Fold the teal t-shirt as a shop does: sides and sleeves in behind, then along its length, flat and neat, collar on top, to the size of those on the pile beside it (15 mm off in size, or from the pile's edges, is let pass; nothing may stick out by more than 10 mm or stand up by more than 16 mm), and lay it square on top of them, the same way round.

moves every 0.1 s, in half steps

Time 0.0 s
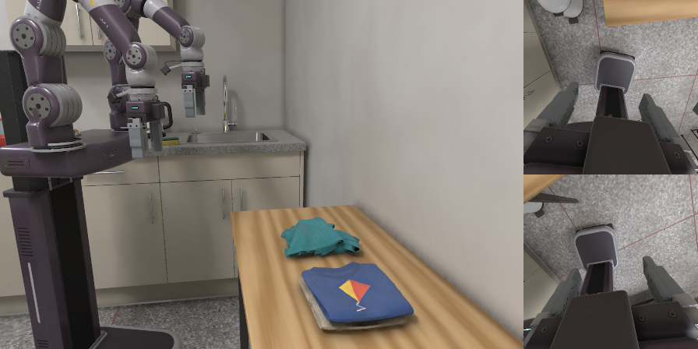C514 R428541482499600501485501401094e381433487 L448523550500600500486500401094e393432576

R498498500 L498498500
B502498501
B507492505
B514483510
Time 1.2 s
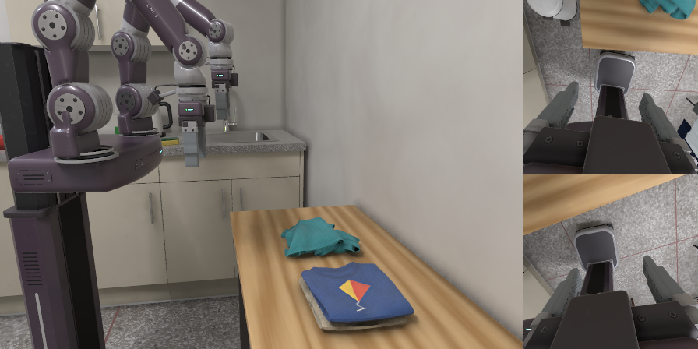C514 R466541454499600501502501400094e416433454 L474523523500600500503500400094e415432544

B545450532
B542453530
B538457527
B533463524
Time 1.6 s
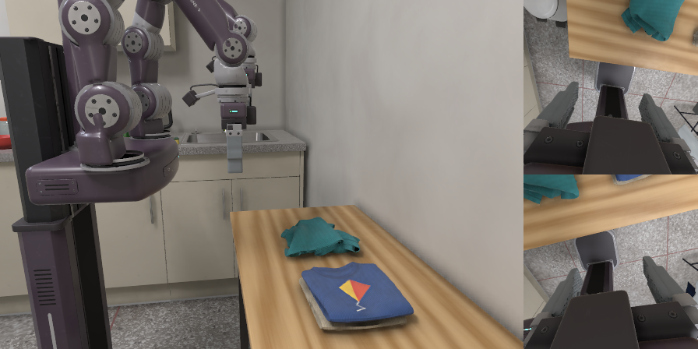C514 R487541442499600501510501401094e438433437 L490523512500600501511501401094e429432526

B527469520
B520477515
B513485509
B506493504
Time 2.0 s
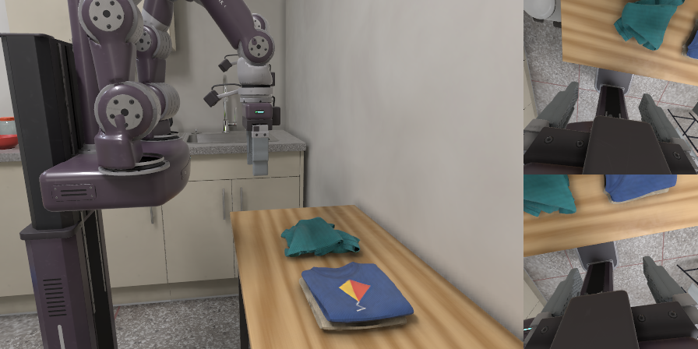C514 R497541437499600501514501401094e450433429 L498523507500600501515501401094e437432518

hold
hold
hold
hold
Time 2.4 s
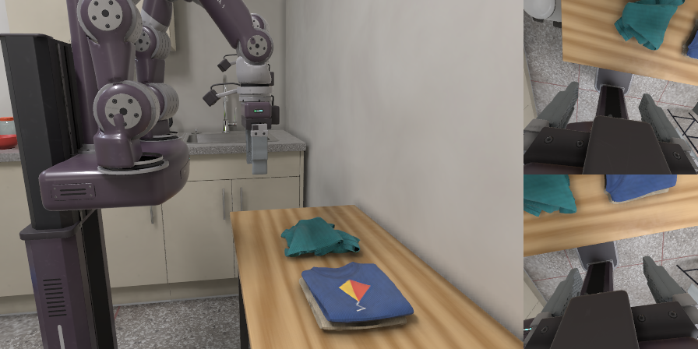C514 R497541437499600500514501401094e451433429 L497523508500600500515500401094e437432518

hold
hold
hold
R507504505 L500508496
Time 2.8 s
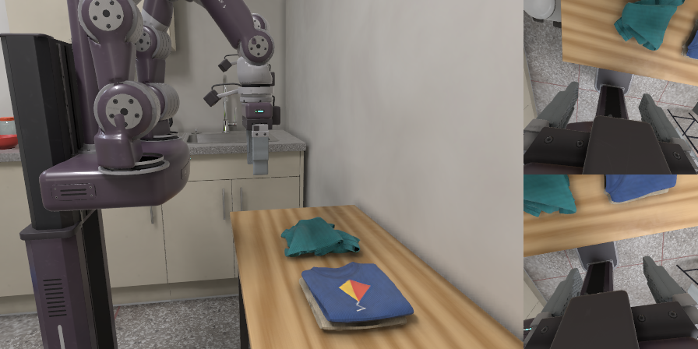C514 R497541437499600500514501401094e451433429 L497523507500600500515500401094e437432518

R519512510 L501520492
R536522514 L506534485
R551530518 L508546479
R559536521 L509556475
